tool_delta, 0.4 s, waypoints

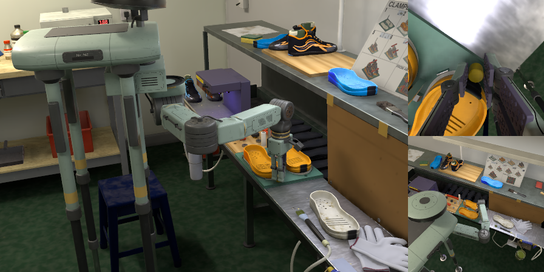R 233 814 1568, 0 100 0, -61 0 -79, 20. Base. Camera 859, -2 38 92, 100 5 0

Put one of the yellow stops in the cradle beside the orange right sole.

R500500490500500500513 B500500500
